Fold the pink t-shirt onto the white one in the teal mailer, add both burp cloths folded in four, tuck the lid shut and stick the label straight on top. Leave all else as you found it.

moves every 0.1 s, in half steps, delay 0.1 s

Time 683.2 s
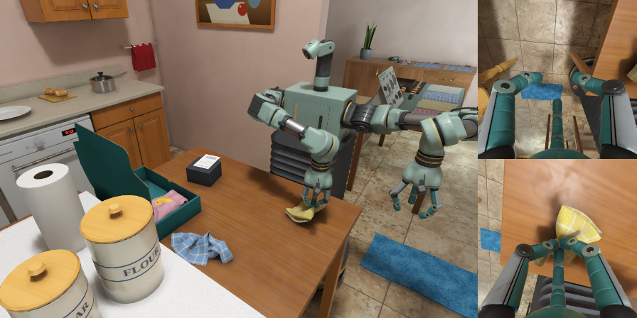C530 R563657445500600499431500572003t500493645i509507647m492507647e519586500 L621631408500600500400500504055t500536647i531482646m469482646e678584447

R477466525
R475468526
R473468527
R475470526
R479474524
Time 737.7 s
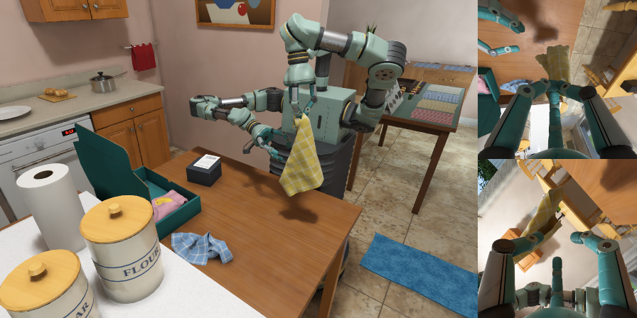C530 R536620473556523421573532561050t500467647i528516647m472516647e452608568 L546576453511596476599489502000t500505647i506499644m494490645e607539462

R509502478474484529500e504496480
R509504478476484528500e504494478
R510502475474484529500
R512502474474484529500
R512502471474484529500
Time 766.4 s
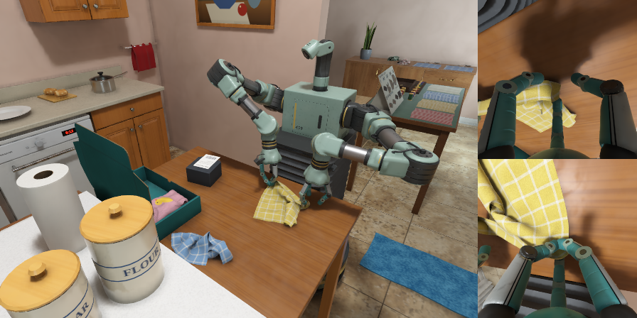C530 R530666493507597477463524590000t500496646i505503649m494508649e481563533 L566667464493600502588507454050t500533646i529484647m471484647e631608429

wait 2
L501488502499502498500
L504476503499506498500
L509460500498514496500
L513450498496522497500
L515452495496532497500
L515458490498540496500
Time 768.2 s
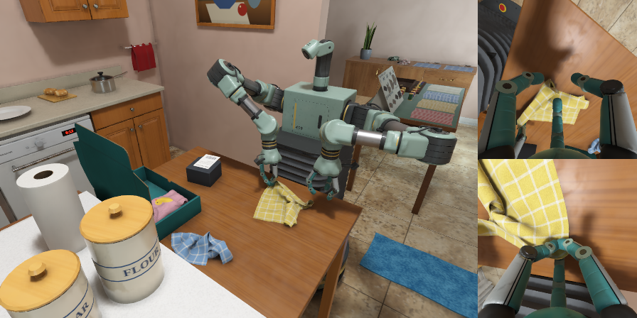C530 R530666493507597477463524590000t500496646i505503649m494508649e481563533 L574653456499600500537500407050t500533646i529484647m471483647e639593430

L512492487500546500500
L511492486500546500500
L511494486500546500500
L510494488500548500500
L510496488500548500500
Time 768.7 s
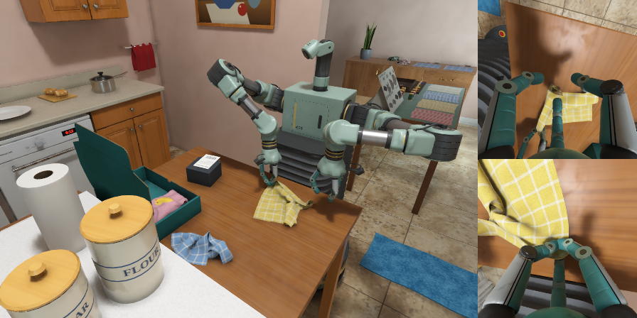C530 R530666493507597477463524590000t500496646i505503649m494508649e481563533 L576652453500600500504500400050t500533646i529484647m471483647e643591431

L510496488498546501500
L508496489498540501500
L505496493498532501500
hold
hold
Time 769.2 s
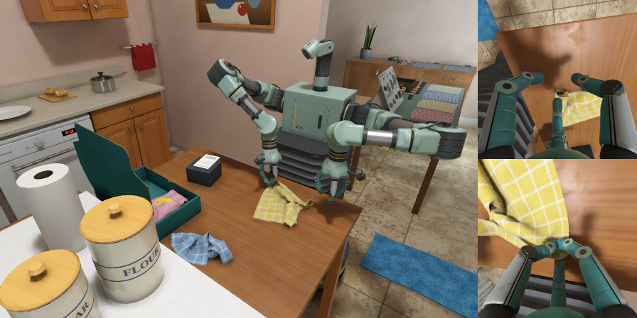C530 R530666493507597477463524590000t500496646i505503649m494508649e481563533 L578651450499600500474500404050t500533646i529484647m471483647e646590432

hold
hold
L493498508499504498500t500505500i504497500m496498500
L487498515499508498500t500509500i508495500m492496500
L478498522500512500500m493496500
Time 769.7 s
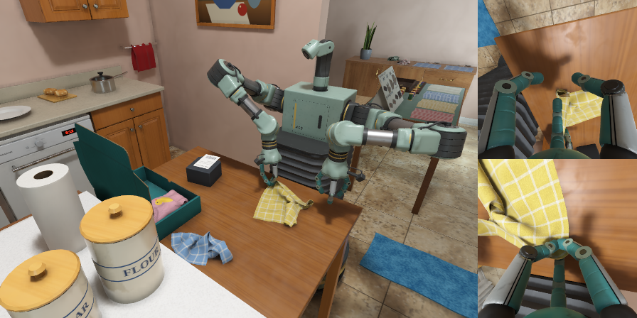C530 R530666492507597477463524590000t500496646i505503649m494508649e481563533 L578651450500600499469499405054t500536646i530483647m470483647e646590432

L471500530500516500500
L466502535500518500500e448492495
L462506537500520500500
L464508536500522500500
L463510534500522500500
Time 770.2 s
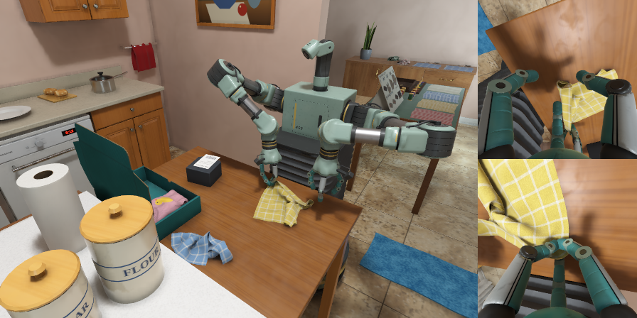C530 R530666493507597477463524590000t500496646i505503649m494508649e481562533 L572652456500600499458499409068t500542646i537479647m464479647e638588431

L465512533500524500500
L465516533500524500500
L467520532500520500500
L470526529500516500500
L476532523500514500500
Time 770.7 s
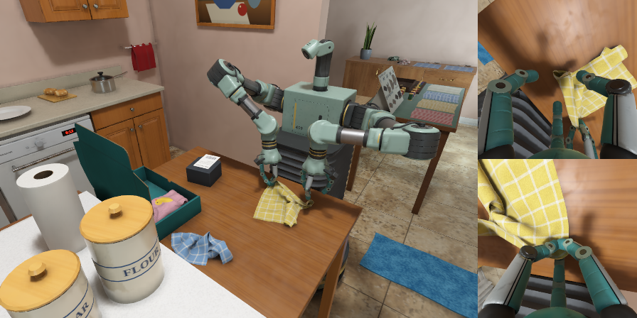C530 R530666493507597477463524590000t500496646i505503649m494508649e481563533 L565656462500600499444500417068t500542646i537479647m464479647e627589430

L480538519500512500500
L488542513
L491544509
L496538506
L499530503
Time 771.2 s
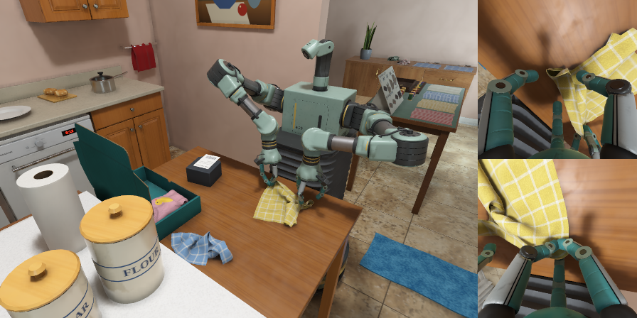C530 R530666493507597477463524590000t500496646i505503649m494508649e481562533 L561664465500600500439500421068t500542646i537479647m464479647e620594430

L501518502
L501508502
hold
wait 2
Lt500496500i496502500m504502500
hold
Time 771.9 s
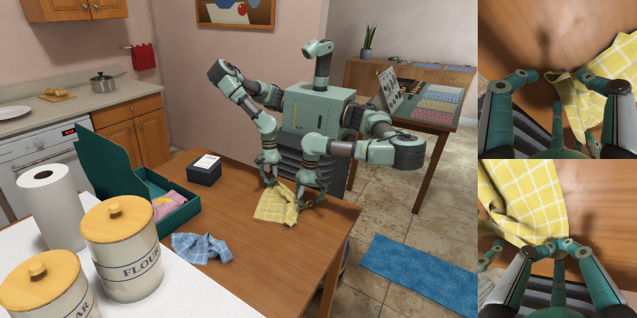C530 R530666493507597477463524590000t500496646i505503649m494508649e481562533 L561668465500600500439500421068t500542646i537479647m464479647e620597429

Lt500496500i496502500m504502500
Lt500496500i496503500m504502500
Lt500496500i496503500m504502500
Lt500496500i496503500m504502500
Lt500496500i496502500m504503500
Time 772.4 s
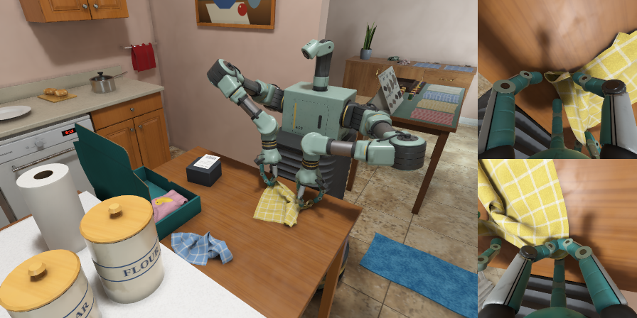C530 R530666493507597477463524590000t500496646i505503649m494508649e481562533 L561668465500600500439500421054t500535646i530483647m470483647e620597429

Lt500496500i496502500m504503500
Lt500496500i496502500m504503500
Lt500496500i496502500m504502500
Lt500496500i496502500m505502500
Lt500496500i496502500m505502500
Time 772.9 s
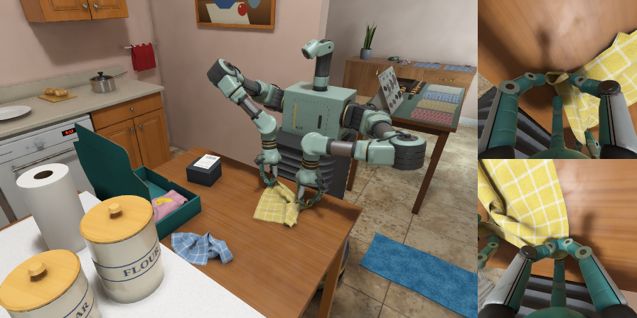C530 R530666493507597477463524590000t500496646i505503649m494508649e481562533 L561668465500600500439500421041t500529646i525486647m476486647e620597429

Lt500496500i496502500m504502500
Lt500496500i496502500m504503500
Lt500496500i496502500m504503500
Lt500496500i496503500m504503500
Lt500496500i496503500m505502500
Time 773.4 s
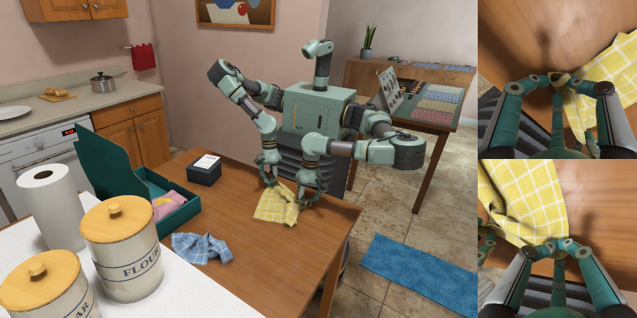C530 R530666493507597477463524590000t500496646i505503649m494508649e481562533 L561668465500600500439500421028t500523646i519489647m482490647e620597429

Lt500496500i496503500m505502500
Lt500496500i495502500m505502500
Lt500496500i495502500m505503500
Lt500496500i495502500m505503500
Lt500496501i495503500m505503500
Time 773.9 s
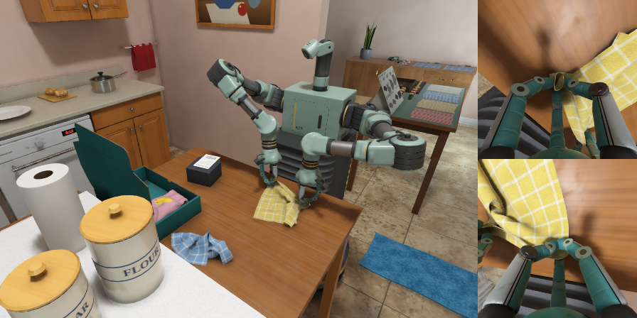C530 R530666493507597477463524590000t500496646i505503649m494508649e481562533 L561668465500600500439500421014t500517646i513492647m489493647e620597429

Lt500496501i495503500m505503500
Lt500495500i495503500m505503500
Lt500494499i495503499m505503499
Lt500494499i494503499m506504499
Lt500494500i493504499m507504499
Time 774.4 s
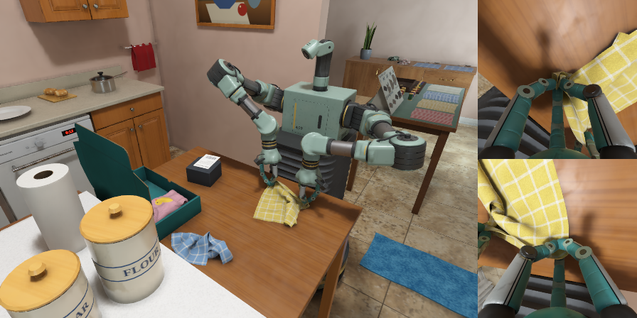C530 R530666493507597477463524590000t500496646i505503649m494508649e481562533 L561668465500600500439500421003t500511647i509495648m493497648e620597429

Lt500494500i497502499
Lt500493499
Lt500492496i488507493m511506493
Lt500481488i472516481m525514481
Lt500471479i461523466m535521466
Lt500468476i459524460m538522460
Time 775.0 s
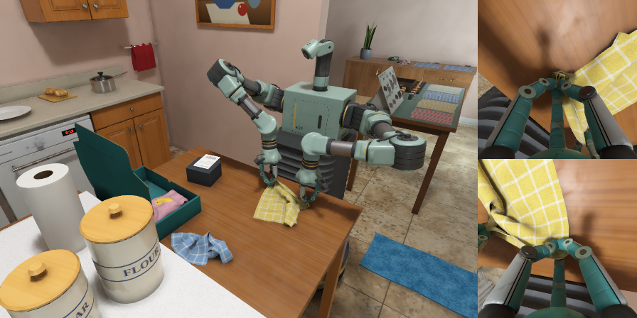C530 R530666493507597477463524590000t500496646i505503649m494508649e481562533 L561668465500600500439500421000t500507648i508495649m497498648e620597429

hold
L502498504i465524462
hold
Li466523463
hold
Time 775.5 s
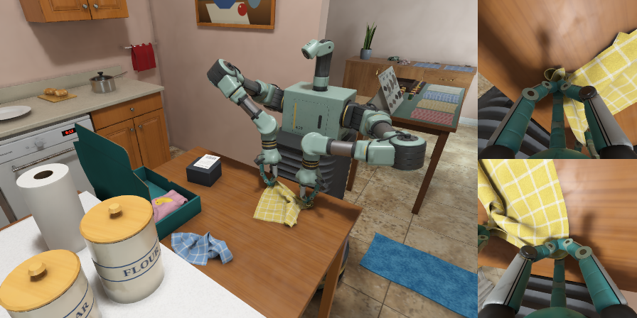C530 R530666493507597477463524590000t500496646i505503649m494508649e481562533 L561668465500600500439500421000t500506647i502496647m495499649e620597429

L502498504
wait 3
L500498504
hold
L502496504
L502496504
hold
L502494504
hold
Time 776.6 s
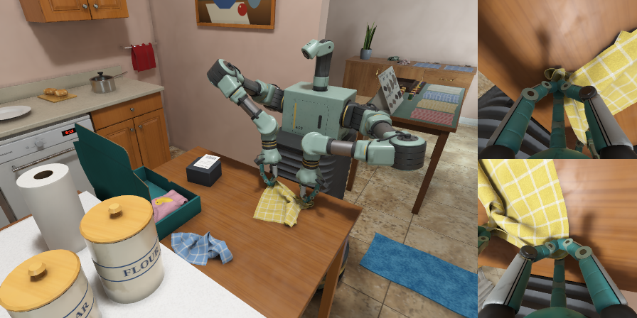C530 R530666493507597477463524590000t500496646i505503649m494508649e481562533 L562668466500600500439500421000t500507647i503496647m494499649e620597429

L502492504
L502492504
L501490502
L501490502
hold
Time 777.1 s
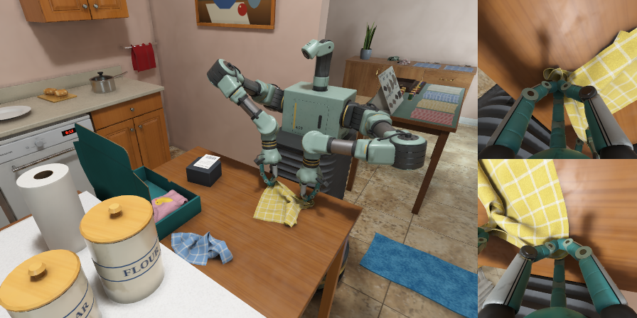C530 R530666493507597477463524590000t500496646i505503649m494508649e481562533 L562667466500600500439500421000t500507647i503496647m494499649e620596429

L499492503
L499492503
L499492503
hold
hold
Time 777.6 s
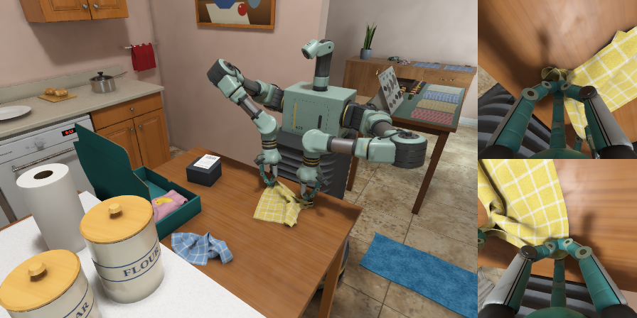C530 R530666493507597477463524590000t500496646i505503649m494508649e481562533 L562665466500600500439500421000t500507647i503496647m494499649e620596429

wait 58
R494498505498494501500 L503492501t500470477i466523464
R488500508496490500500 L503484501t500480485i477517476m529514474
R479500513493482499500e470512529 L504476500t500503496i501503494m503499493
R473502513493476499500e452528538 L504470500t500516499i519492499m483488498
R470502515491472500500e443538547 L506466499t500518500i520491500m481487499
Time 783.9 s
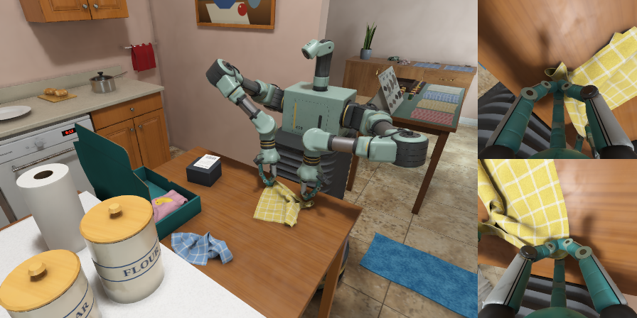C530 R529667493508597475459526587000t500496646i505503649m494508649e479563535 L562664466500600500439500421000t500508646i504495646m494499647e620594430

R469502513489472501500e440542550 L506466499t500516502
R469502513489472501500e442542554 L504468498i509495501
R469502513488472499500e445542556 L504472498
R469502513487472502500e448544557 L500474496500502500500
R469502513486472503500e453546557 L498478492500504500500
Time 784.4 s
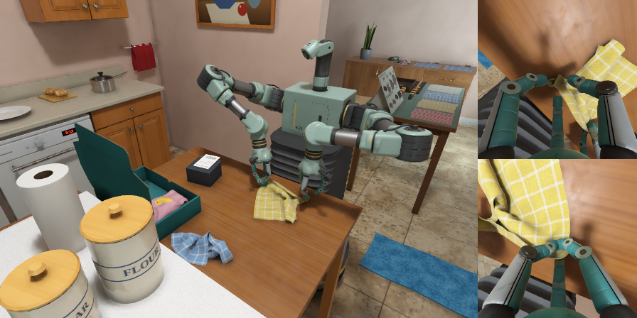C530 R523667496514595471443531576000t500496646i505503649m494508649e468571545 L563658465500600500439500421039t500527647i524486646m476487646e623591430

R467502510484474504500e454548561 L492480484500506500500
R464502509482476504500e456546564 L489480474500506500500
R465502506482476504500e465538560 L485482465500506500500
R464502505482474504500e471536557 L481482458500506500500
R465502502482474504500e471538559 L479484454500506500500
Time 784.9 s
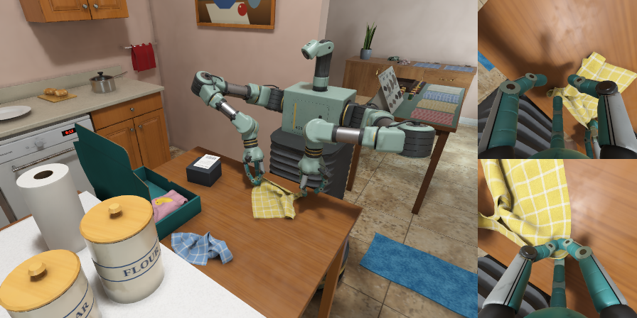C530 R516668497518591463429538560000t500496646i505503649m494508649e459579558 L561654461500600500436500423039t500528647i524486646m475487646e624588431

R464502500482476504500e471544562 L478486451500506500500
R466500499480476505500e476544559 L478488451498506501500
R466500499481476507500e480536555 L477490454498506501500
R466500499481476507500e484534553 L478494455498506501500
R466500499482476509500e487534549 L476496456500506500500
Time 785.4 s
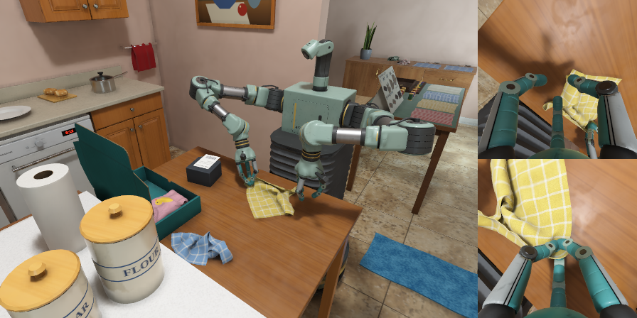C530 R508669497522587455419541541000t500496646i505503649m494508649e453587571 L556651451500600500433500426039t500528647i524486646m475487646e623586431

R465502497480478510500 L472498458500506500500
R465502497481478512500 L469498460500508500500
R464502496481478512500e495520534 L465498462
R464500496481478512500e493524539 L463498462498508501500
R466500495480478510500 L459498462498506501500
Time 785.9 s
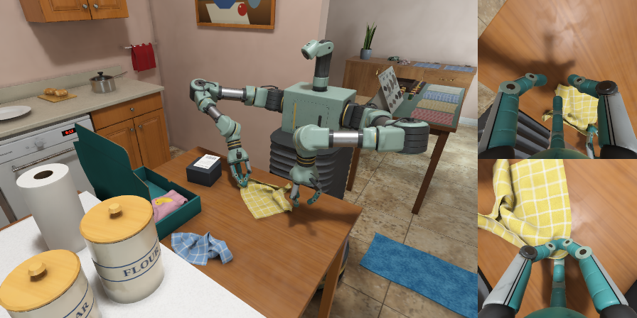C530 R501669496524582448411539522000t500496646i505503649m494508649e451593580 L550651442500600500430500429039t500528647i524486646m475487646e619586431

R466500495480478510500 L460498464498508501500
R473500496484482508500t500530478m537474461 L465498471
R479500495488486508500e498512514 L473496478
R488498495491492504500 L484496486501502502500
R496498497495496503500
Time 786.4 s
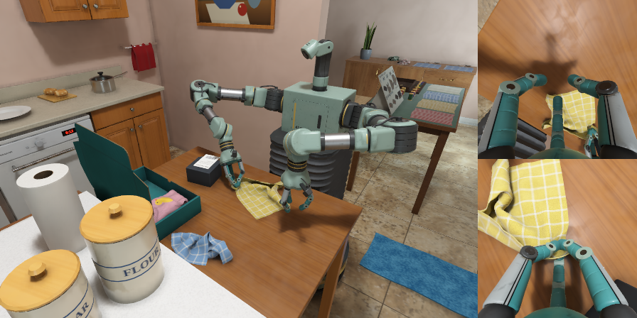C530 R494669495526578442406535505000t500498646i505505649m492508650e451596586 L542651436500600500427500432039t500528647i524486646m475487646e612586432

Rm539474459
hold
hold
Rt500528479
hold
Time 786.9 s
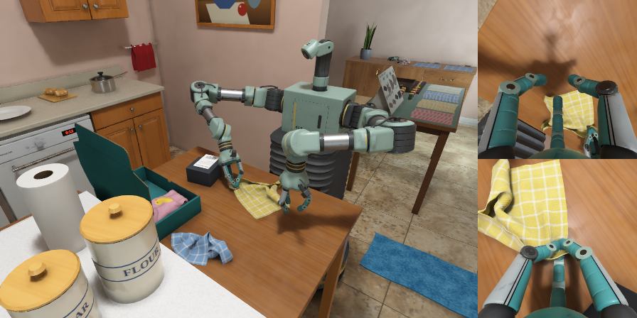C530 R493669494526576441406534502000t500498646i505504649m493508650e450597588 L541651435500600500426500432039t500528647i524486646m475487646e611586432

hold
R507498501 L504498500
hold
hold
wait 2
L493498508500496500500
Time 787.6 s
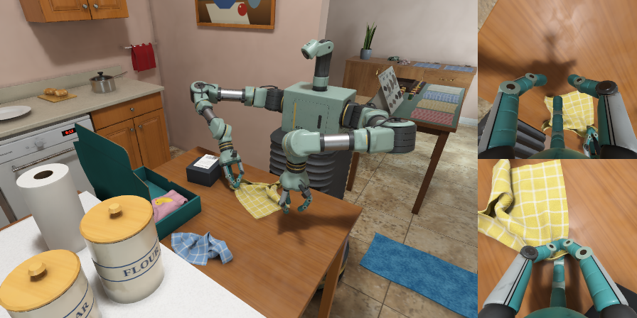C530 R494670494526576441406534502000t500498646i505504649m493508650e450597587 L541651434500600500426500432039t500528647i524486646m475487646e612586432

L483500515500490500500
L468502525500482500500
L458506532500476500500
L454510537500472500500
L452514538500470500500
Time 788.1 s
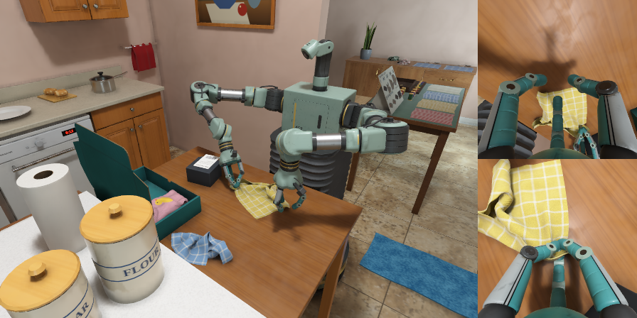C530 R494670494526576441406534502000t500498646i505504649m493508650e450597587 L536652438500600500433500425039t500528647i524486646m475487646e607586433

L450516539498468501500
L450518539498468501500
L452522538498468501500
L454526539500468500500
L456528538500470500500
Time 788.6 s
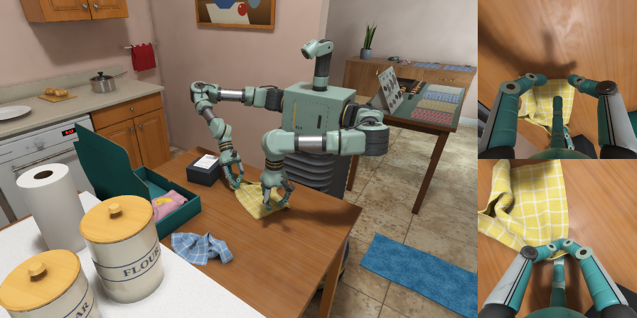C530 R494670494526576441406534502000t500498646i505504649m493508650e450597587 L525656446500600499452500412039t500528647i524486646m475487646e596590436

L455530536501472502500
L459534534501474502500
L464540531501476502500
L477548525500480500500
L486554516498484501500
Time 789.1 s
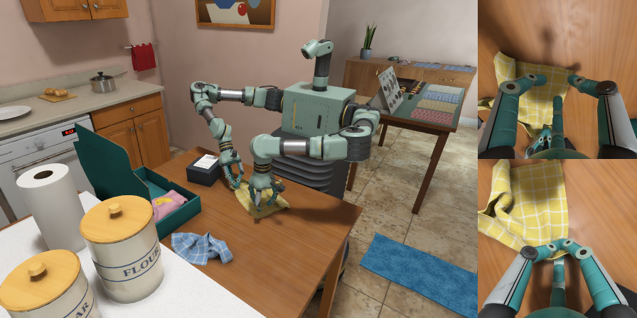C530 R494670494526576441406534502000t500498646i505504649m493508650e450597587 L516664453500600500470500405039t500528647i524486646m475487646e586595439

L496550509
L500540504500494500500
L504524503
hold
L503502501
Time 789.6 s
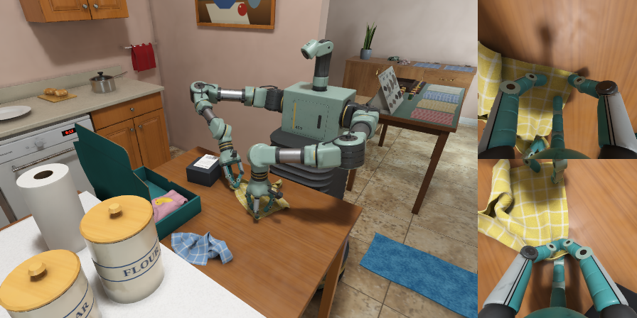C530 R494670494526576441406534502000t500498646i505504649m493508650e450597587 L515672454500600500476500403039t500528647i524486646m475487646e583602440

hold
Lm500499501
hold
R504498498 Lt500495500i496502500m504502500
Lm504502500
R505496497 Lt500495500m504502500
R505496497 Lt500495500i496502500m504502500
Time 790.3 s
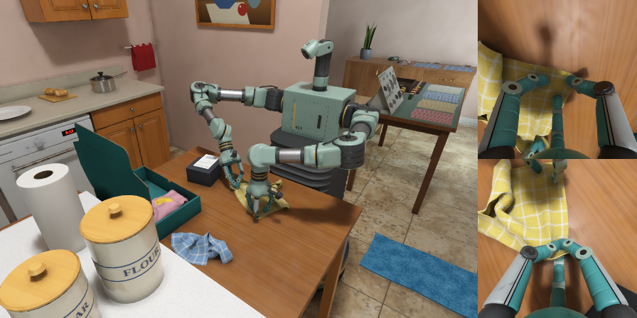C530 R494670494526576441406534502000t500498646i505504649m493508650e450597587 L515672454500600500476500403032t500523647i521488646m479488646e583602440

R506496495 Lt500495500m504502500
R506498495 Lt500495500i496502500m504502500
R506498495 Lt500495500i496502500m504502500
Lt500495500i496502500m504502500
R504498496 Lt500495500i496502500m504502500
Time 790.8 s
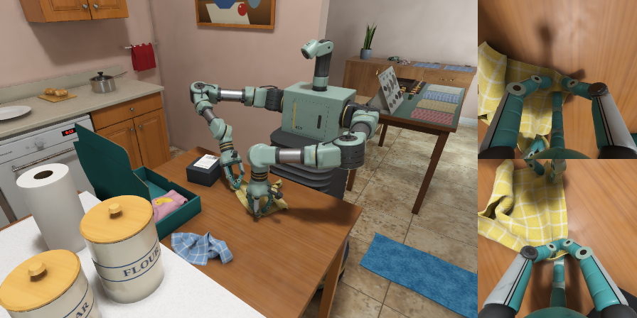C530 R495669493526576441406534502000t500498646i505504649m493508650e450597586 L515672454500600500476500403020t500516646i517490646m484490646e583602440

R504498496 Lt500495500i496502500m504502500
R506498495 Lt500496500i496503500m504502500
Lt500496500i496503500m504503500
R507496496 Lt500496500i496503500m504503500
R504496496 Lt500496500i496502500m504503500
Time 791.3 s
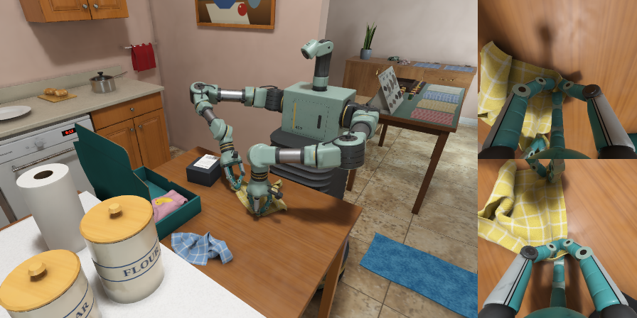C530 R495670492526576441406534502000t500498646i505504649m493508650e450597585 L515672454500600500476500403007t500509646i511493646m489493646e583602440

R506496495 Lt500495500i496503500m504503500
R504498496 Lt500495500i495503500m505503500
Lt500498499i497501499m502501499
R504498498 Lt500485492i482510489m517510489
Lt500474483i469518476m530518476
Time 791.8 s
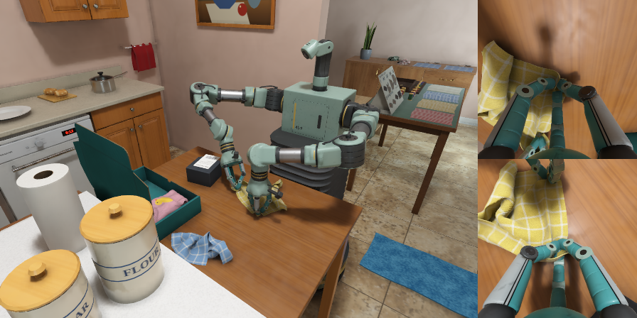C530 R495669491526576441406534502000t500498646i505504649m493508650e450597584 L515672455500600500476500403005t500508648i510494648m490494648e583602440

Lt500467476i462522464m538522464
Li463522465m537522465
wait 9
R504486500502496499500 L506488499
R505474502503492501500 L508472498
R507454501504488503500 L513446496
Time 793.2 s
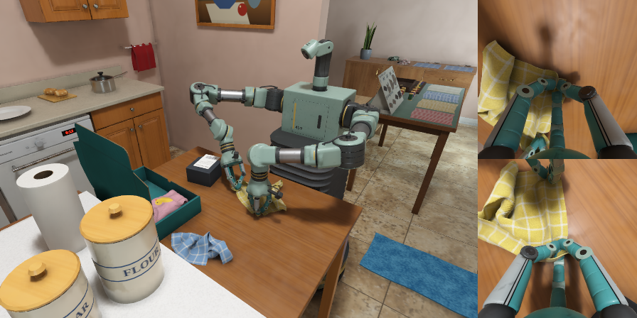C530 R496669491527577441406534502000t500498646i505504649m493508650e450597583 L515672454500600500476500403002t500506647i509494647m491494647e583602440

R512440501506484504500 L520424495
R516426496506482504500e513438485 L527412491499496503500
R521420489506482504500 L534412487500492500500
R525420483506482504500 L542416486500488500500
R529420477506482504500 L549420482500484500500
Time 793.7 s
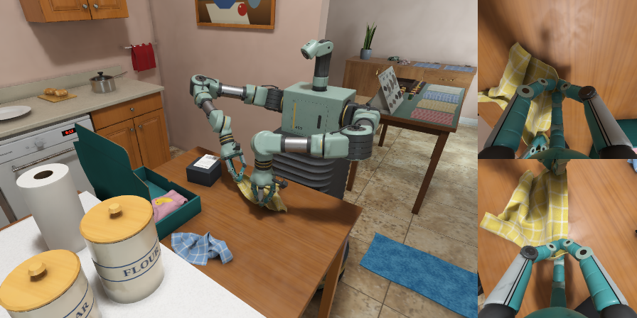C530 R497658491531579447406532493000t500498646i505504649m493508650e452587582 L518659453500600500477500403002t500506647i509494647m491494647e587593439

R530422471504484504500 L554422482500484500500
R533422468504484504500 L557424480500484500500
R532422466504484504500 L557426480500484500500
R533422463504482503500 L557426480500484500500
R532422462505484502500 L556426478500484500500
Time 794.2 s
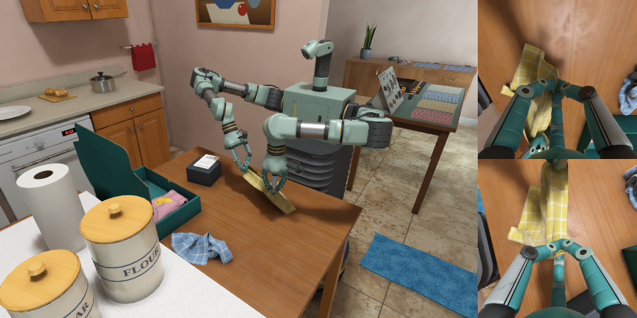C530 R503642485534582454406530483000t500498646i505504649m493508650e456577575 L528643449500600500488499401002t500506647i509494647m491494647e598583437

R530422458504484503500 L553424476500484500500
R529422454504486504500 L546424472500486500500
R527424451503486505500e533460441 L542424468502486499500
R525426447504488503500e536462437 L538424461501488497500
R522426442502488504500 L537428457499488498500
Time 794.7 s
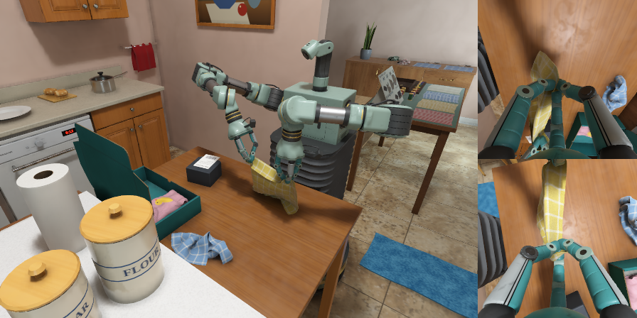C530 R508627476537584461408529474000t500498646i505504649m493508650e461570564 L538628443499600500499500400002t500506647i509494647m491493647e609574437

R519430439502488504500 L534430452500488500500
R517434436502486504500 L532434448500488500500
R517440431504486503500 L528440444501488502500
R512448427504488503500 L525448438499488503500
R509456419502490504500 L518458433500488509500t500469477
